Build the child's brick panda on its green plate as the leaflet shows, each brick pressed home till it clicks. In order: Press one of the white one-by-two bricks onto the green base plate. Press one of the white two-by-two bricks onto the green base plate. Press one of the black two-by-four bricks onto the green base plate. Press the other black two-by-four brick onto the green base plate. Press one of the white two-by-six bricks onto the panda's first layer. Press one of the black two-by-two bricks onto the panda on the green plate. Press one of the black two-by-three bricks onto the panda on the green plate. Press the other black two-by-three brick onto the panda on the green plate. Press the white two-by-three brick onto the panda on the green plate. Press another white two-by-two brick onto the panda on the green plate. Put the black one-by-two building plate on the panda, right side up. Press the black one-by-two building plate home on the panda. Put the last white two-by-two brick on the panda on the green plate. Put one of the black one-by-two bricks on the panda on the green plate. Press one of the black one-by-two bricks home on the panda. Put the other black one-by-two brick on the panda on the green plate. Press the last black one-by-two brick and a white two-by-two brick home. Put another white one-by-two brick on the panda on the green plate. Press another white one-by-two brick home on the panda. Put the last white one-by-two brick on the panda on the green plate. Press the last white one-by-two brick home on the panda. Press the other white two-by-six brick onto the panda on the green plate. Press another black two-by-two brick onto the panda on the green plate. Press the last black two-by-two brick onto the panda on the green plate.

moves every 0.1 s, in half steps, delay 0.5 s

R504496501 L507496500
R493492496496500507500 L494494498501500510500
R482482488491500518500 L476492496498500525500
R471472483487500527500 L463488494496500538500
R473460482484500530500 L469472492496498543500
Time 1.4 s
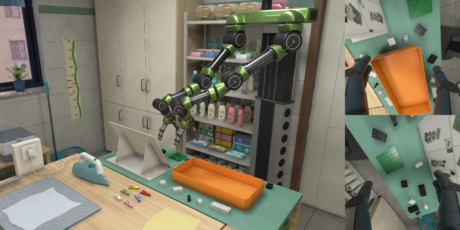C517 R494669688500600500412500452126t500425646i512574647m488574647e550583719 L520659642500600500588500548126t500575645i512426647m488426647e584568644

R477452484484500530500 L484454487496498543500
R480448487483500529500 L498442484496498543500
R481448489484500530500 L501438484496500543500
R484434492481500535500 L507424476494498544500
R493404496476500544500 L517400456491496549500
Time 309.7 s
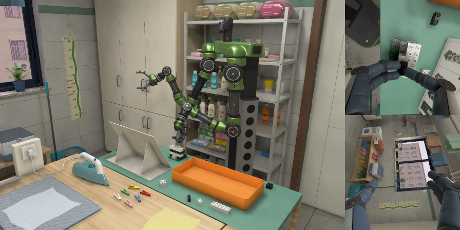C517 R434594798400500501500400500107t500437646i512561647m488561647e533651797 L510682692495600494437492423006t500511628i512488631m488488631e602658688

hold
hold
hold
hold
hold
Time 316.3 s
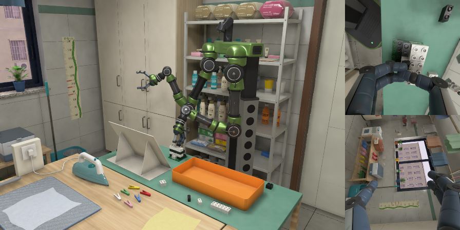C517 R434594798400500501500400500107t500437646i512561647m488561647e533651797 L510687693500600500436500423000t500499623i512500626m488500626e601658689

L492490509t500505503i500496502m500496502
Lt500505502
Li500497501m500497501
Lt500503501i500498500m500498500
Lt500503501
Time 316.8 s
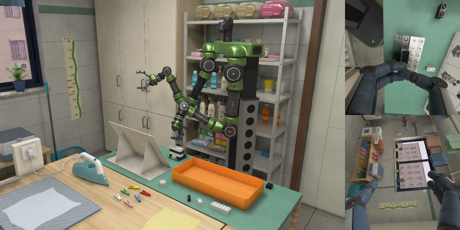C517 R434594798400500501500400500107t500437646i512561647m488561647e533651797 L506681695500600500436500423000t500501627i512499629m488499629e596658690

Lt500504502i500497501m500497501
hold
Lt500504501
hold
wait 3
Lt500493496i500506497m500505497
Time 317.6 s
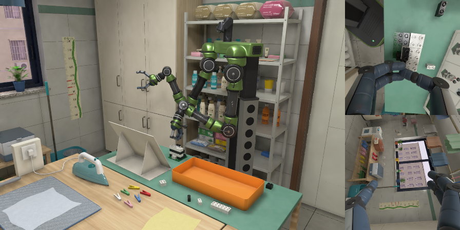C517 R434594798400500501500400500107t500437646i512561647m488561647e533651797 L506680696500600500436500423000t500503626i512497629m488497629e594658690

Lt500486489i500512492m500511492
Lt500483486i500515490m500514490
Lt500489491i500510493m500510493
Lt500494496i500506497m500506497
L503500499t500498499i500502499m500502499
L510506492t500502501i500499501m500499501
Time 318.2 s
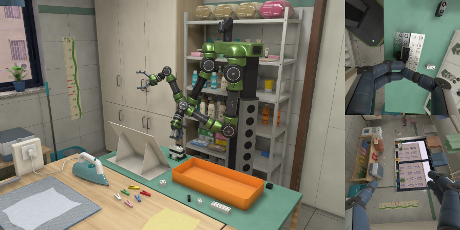C517 R434594798400500501500400500107t500437646i512561647m488561647e533651797 L506680696500600500436500423000t500504626i512496630m488496630e594658690

L517514482t500505503i500496502m500496502
L522518478m500497502
L522518478
L514518486
L508520491
L502520497t500494496i500505497m500506497
L501518498t500487490i500511493m500512492
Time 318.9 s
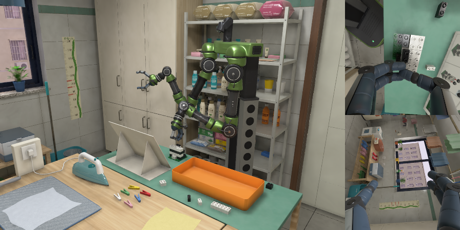C517 R434594798400500501500400500107t500437646i512561647m488561647e533651797 L507681695500600500436500423000t500503625i512497630m488497629e596658690

L503518499t500484487i500514490m500515490
L503518499t500489492i500510494m500509494
Lt500495497i500505498m500505498
Lt500499500i500502501m500501501
L502508497t500503503i500498503m500498503
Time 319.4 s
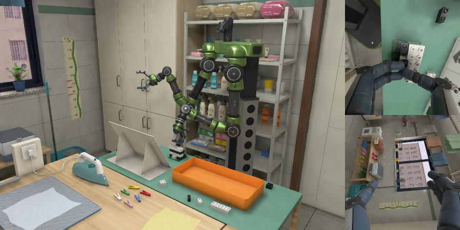C517 R434594798400500501500400500107t500437646i512561647m488561647e533651797 L509686692500600500436500423000t500505626i512495630m488495630e601658689

L501502498t500506505i500496505m500495505
L497484501t500506504i500496504
L493464507i500496503
L483458515
L478464522t500498498i500501499m500502498
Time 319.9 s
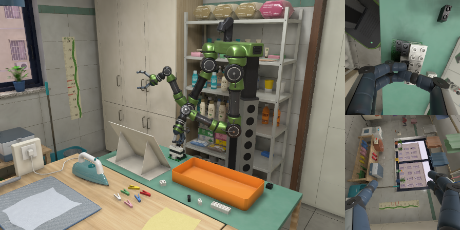C517 R434594798400500501500400500107t500437646i512561647m488561647e533651797 L509687692500600500436500423000t500501623i512499626m488499626e601658689

L483480518t500490493i500508495m500509494
Lt500483487i500514491m500514490
Lt500486490m500512492
Lt500492495i500507496m500507496
Lt500497498i500504499m500504499
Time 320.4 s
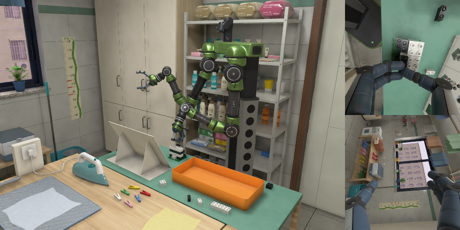C517 R434594798400500501500400500107t500437646i512561647m488561647e533651797 L508683693500600500436500423000t500507627i512494631m488494631e598658689

Lt500500501i500501500m500501500
Lt500504503i500497502m500498502
Lt500505503i500496502m500496502
Lt500504502
hold
hold
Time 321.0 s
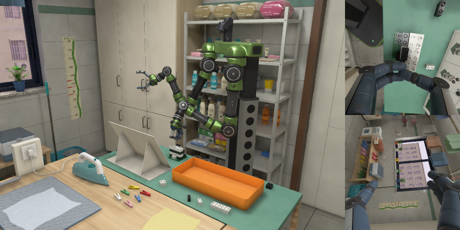C517 R434594798400500501500400500107t500437646i512561647m488561647e533651797 L505680695500600500436500423000t500502624i512498629m488498629e594658690

Lt500493496i500506497m500506497
Lt500486490i500512492m500512492
L503500499t500483487i500515490m500515490
L510506492t500489492i500510493m500510493
L517514485t500494496i500506497m500506497
L523518479t500498499i500502499m500502499
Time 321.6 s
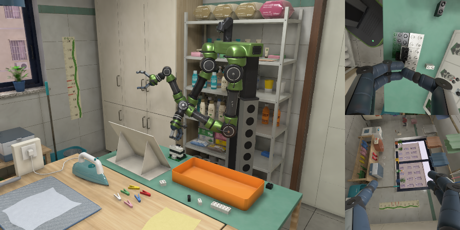C517 R434594798400500501500400500107t500437646i512561647m488561647e533651797 L505680695500600500436500423000t500506627i512494631m488494631e594658690

L523518479t500502501i500499501m500499501
L516518487t500505503i500496502m500496502
L509520494
L504520498
L501518498
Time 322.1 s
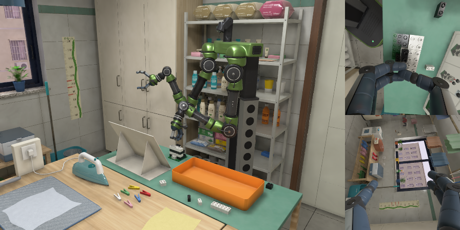C517 R434594798400500501500400500107t500437646i512561647m488561647e533651797 L506681694500600500436500423000t500501624i512499628m488499628e596658690

L503518499
L503518499t500496499i500504499m500504499
Lt500499501i500502500m500502500
Lt500498502i500503500m500503500
L501510496m500503501
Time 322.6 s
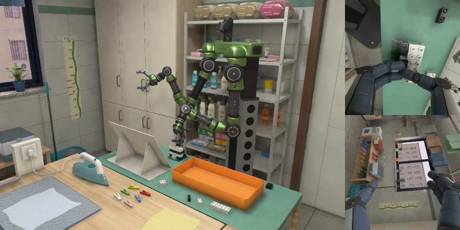C517 R434594798400500501500400500107t500437646i512561647m488561647e533651797 L509686692500600500436500423000t500505626i512495630m488495630e601658689

L499504497
L497484501i500503500
L491466506t500499501
L483458515t500500501i500502499m500502499
L478464522
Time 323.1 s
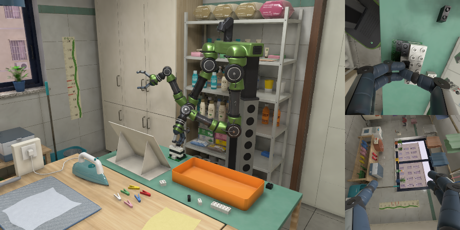C517 R434594798400500501500400500107t500437646i512561647m488561647e533651797 L509687692500600500436500423000t500503625i512496629m488496629e601658689

L483480518
hold
hold
L500498500
hold
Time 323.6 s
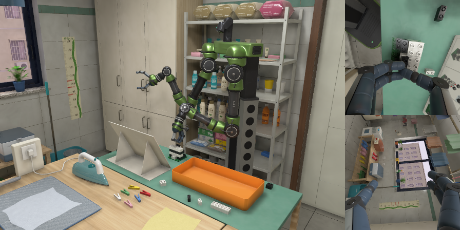C517 R433594798400500501500400500107t500437646i512561647m488561647e533651797 L507683693500600500436500423000t500503628i512496631m488496631e597658689

Lt500500501i500501499m500501499
Lt500501501
hold
hold
hold
hold
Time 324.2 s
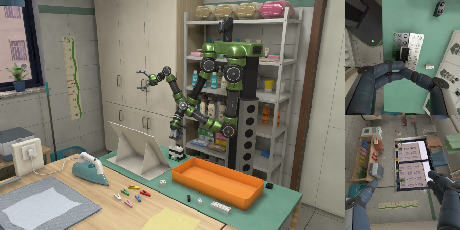C517 R434594798400500501500400500107t500437646i512561647m488561647e533651797 L505680695500600500436500423000t500504628i512496631m488496631e594658690

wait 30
L510506492
L520514484
L523518479
L523518479
L516518487
L510520492
L504520498
L502518501
L502518501
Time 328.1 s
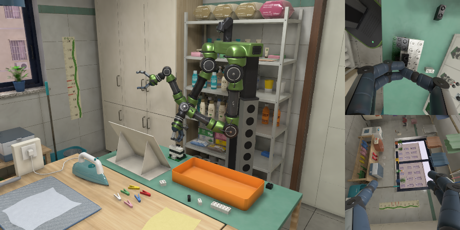C517 R434594798400500501500400500107t500437646i512561647m488561647e533651797 L508683693500600500436500423000t500504629i512496631m488496631e597658689

L503520499t500496498i500505497m500505497
Lt500486490i500514491m500514491
Lt500483487i500517489m500517489
L501510496i500515491m500515491
L499500497t500497499i500504499m500504499
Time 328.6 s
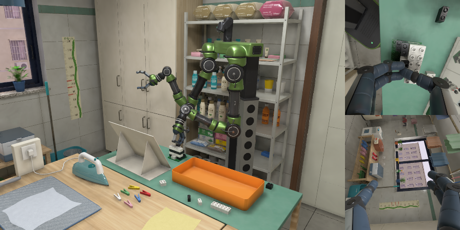C517 R434594798400500501500400500107t500437646i512561647m488561647e533651797 L509686692500600500436500423000t500503627i512495631m488496631e601658689

L497480501t500502503i500500502m500500502
L493460507t500503503
L484454516t500505504i500498502m500498502
L478464522i500498501m500498501
L482480517t500504503
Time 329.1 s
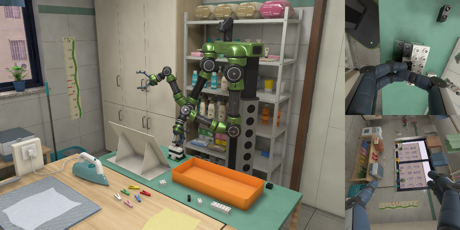C517 R434594798400500501500400500107t500437646i512561647m488561647e533651797 L509688692500600500436500423000t500498624i512500627m488500627e601658689

Lt500505502i500498500m500497500
Li500498500
hold
Lt500502501i500499500m500499500
Lt500504502i500498501m500498501
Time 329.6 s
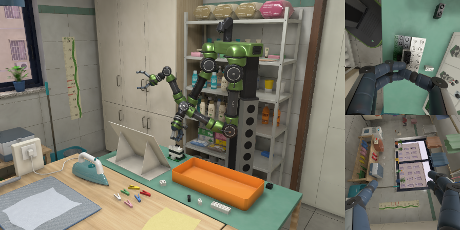C517 R434594798400500501500400500107t500437646i512561647m488561647e533651797 L506681694500600500436500423000t500501627i512498631m488498631e596658690

L502500501
hold
hold
Li500497501
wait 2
Lt500502501i500499500
hold
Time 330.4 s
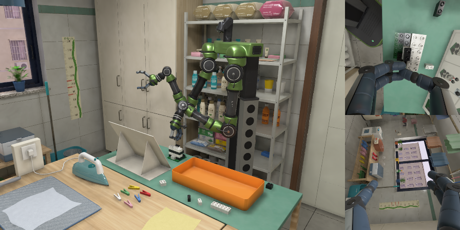C517 R434594798400500501500400500107t500437646i512561647m488561647e533651797 L505680695500600500436500423000t500503626i512497630m488497630e594658690

Lt500503502i500498502m500497502
Lt500518514i500485511m500485511
Lt500544522i500464521m500461520
Lt500562516i500443516m500439515
Lt500555504i500448505m500445505
Li500467497
Li500481495m500485496
Lt500504499i500491497
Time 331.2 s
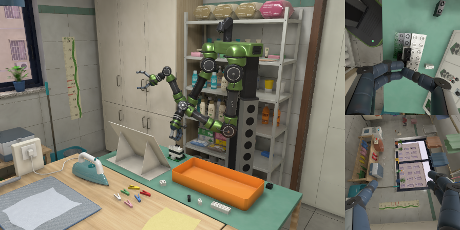C517 R434594798400500501500400500107t500437646i512561647m488561647e533651797 L505680695500600500436500423000t500509631i512492634m488492634e594658690

hold
L503486499500494507500t500490500i500507499m500508499
L504464498503484521500t500487500i500512499m500512499
L508454498509464537500i500511500
L511460498519440554500t500489499i500511499m500510499
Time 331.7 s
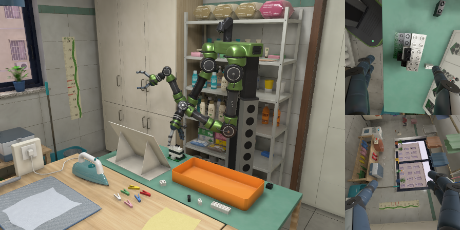C517 R434594798400500501500400500107t500437646i512561647m488561647e533651797 L505680695500600500436500423126t500575645i512431648m488428648e594658690

L512476496530418559500t500488500i500512500m500511500
L512486496540406558500t500488500i500512500m500512500
L511494495552402552500t500487500i500513500m500512500
L508498496562404544500t500488500i500512500m500512500
L508500496570406535500t500488500i500512500m500512500
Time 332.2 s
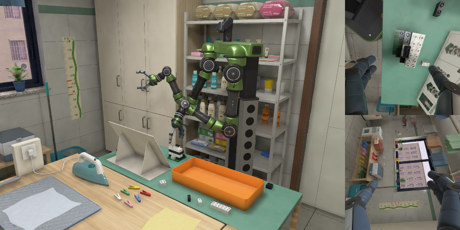C517 R434594798400500501500400500107t500437646i512561647m488561647e533651797 L505676695489599501444495417110t500564646i512437647m488437647e597658690

L508502496577408525500t500488500i500512500m500512500
L509502494584412515500t500488500i500512500m500512500
L507502493588414508500t500493500i500506500m500507500
L506500494592418503500t500491498i500507499m500507499
L506500494592420499500t500497500i500503500m500503500
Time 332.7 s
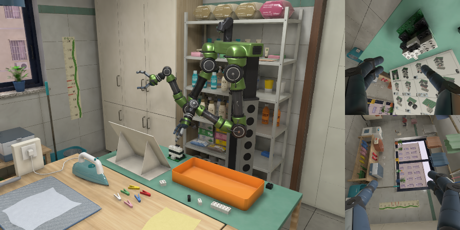C517 R434594798400500501500400500107t500437646i512561647m488561647e533651797 L506672695446584508509516402076t500547645i512454646m488453647e611657685

L506500494594422493500t500493499i500506499m500506499
L505500496594424486500t500483495i500514497m500514497
L505500496594424481500t500497500i500502500m500502500
L505498496595424477500t500505501i500498501
L505498496592424470500t500510503
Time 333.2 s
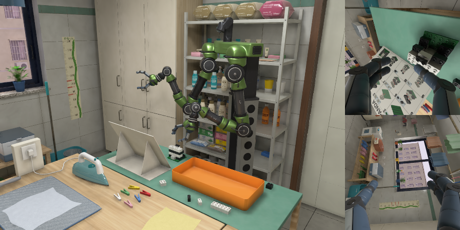C517 R434594798400500501500400500107t500437646i512561647m488561647e533651797 L507672694428568513557569455048t500532645i512468646m488467646e616656688

L502498497588424462500m500497501
L502498497582424453500
L502498497577422446500
L502498497570420438500
L502498497563418434500
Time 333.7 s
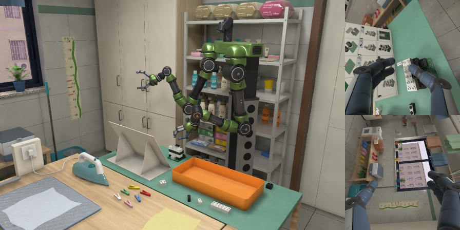C517 R434594798400500501500400500107t500437646i512561647m488561647e533651797 L508673693426565516564562546032t500524644i512475646m488474646e617656695

L501498498552416429500
L501498498543416425500
L500498500534416420500
L498500499523416415500
L498502499514418411500
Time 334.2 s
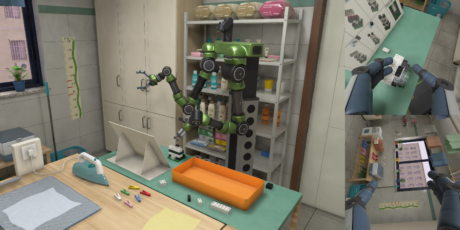C517 R434594798400500501500400500107t500437646i512561647m488561647e533651797 L508673692441579519527497596040t500529645i512472646m488472647e611657696

L497506498505422410500
L498516499499428425500
L500528500496438452500
L503532499495456475500
hold
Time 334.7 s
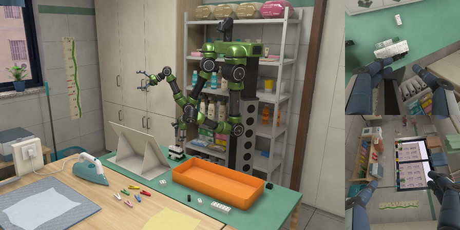C517 R434594798400500501500400500107t500437646i512561647m488561647e533651797 L509673691482596521452473584040t500529645i512472646m488472647e602658692

hold
hold
hold
hold
hold
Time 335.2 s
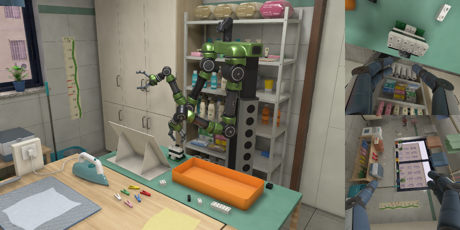C517 R433594798400500501500400500107t500437646i512561647m488561647e533651797 L509678691519595524412506546040t500529645i512472646m488472647e591658688

hold
hold
hold
L502514501500498500500
L502528501
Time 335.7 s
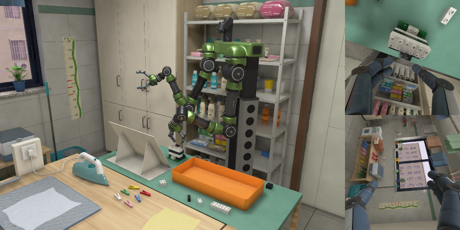C517 R434594798400500501500400500107t500437646i512561647m488561647e533651797 L509679691520595524410507544040t500529645i512472646m488472647e591658688

L502534501
L502530501
L503520499
hold
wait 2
Lt500493500i500508500
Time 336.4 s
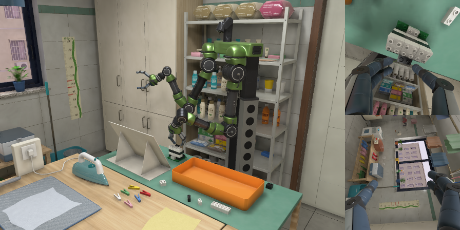C517 R434594798400500501500400500107t500437646i512561647m488561647e533651797 L509683691520595524410508543040t500529645i512472646m488472647e593658689

Li500513500
hold
Lt500496500i500508500
Lt500495500i500510499
Lt500494500i500515498
Lt500492499i500516497
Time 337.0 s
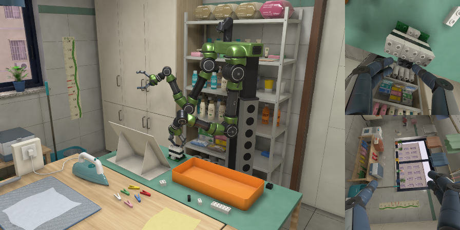C517 R434594798400500501500400500107t500437646i512561647m488561647e533651797 L509685691519595524410507543036t500527645i512475646m488472647e594658689

Lt500491498i500519495
Lt500489496i500521491
Lt500488495i500520492
hold
hold
hold
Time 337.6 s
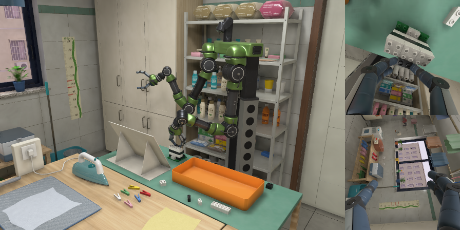C517 R434594798400500501500400500107t500437646i512561647m488561647e533651797 L509685691519595524410507543030t500524647i512482649m488472647e594658689

L502498501t500498500i500504497
L502496501499500502500t500497500i500505496
L503496502490500508500t500495500i500506496
L505496503480500516500t500492500i500510495
L507498507474502521500t500490498i500513494
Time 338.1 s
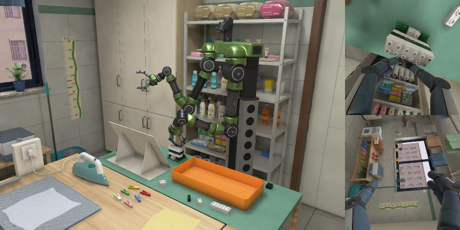C517 R434594798400500501500400500107t500437646i512561647m488561647e533651797 L509685691519595524410507543030t500524645i512483649m488472647e594658689

L509498508473502523500t500489497i500517494
L507498507474502524500
L506498506476500522500
L505500503483500515500
Lt500499499i500505500
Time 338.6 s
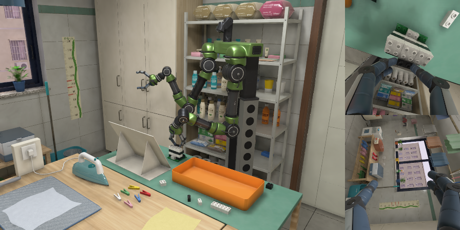C517 R434594798400500501500400500107t500437646i512561647m488561647e533651797 L509685691514598517410506542030t500524647i512481647m488472647e596658690

Lt500498498i500509500
Lt500497497i500513499
Lt500494496i500516497
Lt500492496i500519494
Lt500489497i500518492
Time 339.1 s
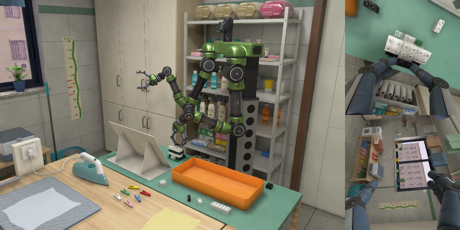C517 R434594798400500501500400500107t500437646i512561647m488561647e533651797 L510685692499600499409500543030t500523646i512481647m488472647e607657690

hold
hold
hold
L502500501497502493500
L500500500496502488500
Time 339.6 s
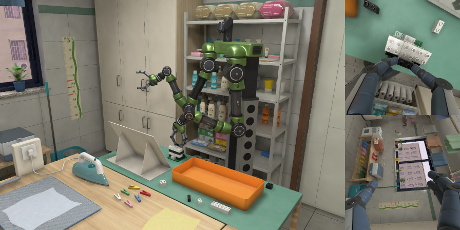C517 R434594798400500501500400500107t500437646i512561647m488561647e533651797 L510685692499600499409500543031t500525644i512484649m488472647e608657690

L500500500494502484500
L501500498494502484500
L503498499496502488500
hold
L503498499499500497500
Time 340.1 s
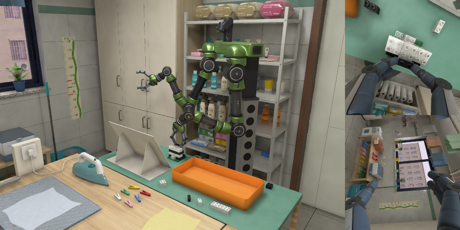C517 R434594798400500501500400500107t500437646i512561647m488561647e533651797 L510685692501600498410502543030t500525645i512484648m488472647e607657690

hold
hold
hold
hold
hold
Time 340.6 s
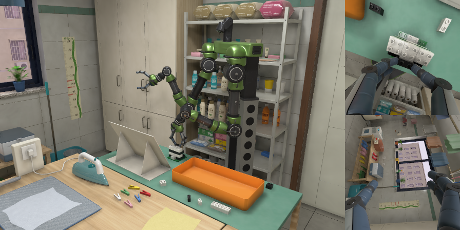C517 R434594798400500501500400500107t500437646i512561647m488561647e533651797 L510685692510599495411511544030t500525645i512484648m488472647e601658690

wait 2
L502502501496500507500
L504504501491500513500
L504506501494500513500
L504504501
L502504501
L500504500
L500504500
L503504499
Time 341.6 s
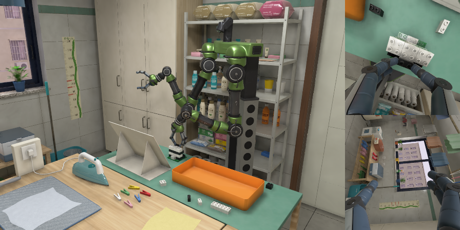C517 R434594798400500501500400500107t500437646i512561647m488561647e533651797 L510686692506599492410509544030t500525645i512484648m488472647e603658690

L503504499t500495501i500504497
Lt500493502i500505496
Lt500491502i500505496
Lt500488501i500509495
Lt500488498i500513495
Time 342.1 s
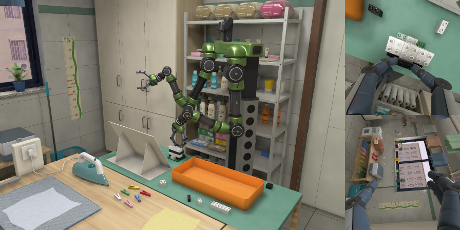C517 R434594798400500501500400500107t500437646i512561647m488561647e533651797 L510686692504600492410507543030t500525645i512483648m488472647e605658690

Lt500488495i500518494
Lt500491493i500518495
Lt500495494i500517497
Lt500497496i500512498
Lt500498501i500503499
